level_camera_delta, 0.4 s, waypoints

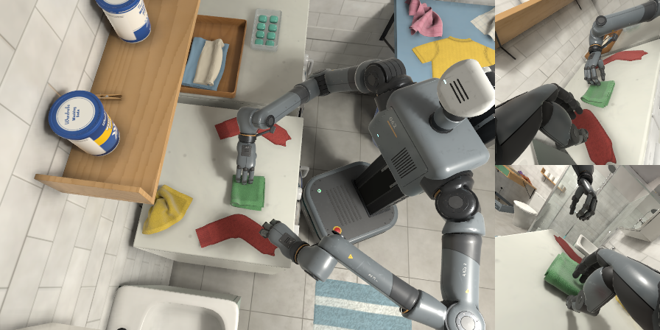R 2 1208 387, -5 94 -35, -10 -35 -93, 35, tips 17 21 123, 26 72 124, 6 73 125, -15 73 121. L 94 1100 155, -15 98 12, 72 19 -66, 29, tips 17 -24 124, 26 -70 124, 6 -70 124, -15 -70 121. Base. Camera 2095, 0 94 33, 100 0 0

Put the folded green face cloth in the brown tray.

R500510496500500500501t500500500i500500500m500499500r500500500 L500500500500500500501t500500500i500500500m500500500r500501500 B500500500
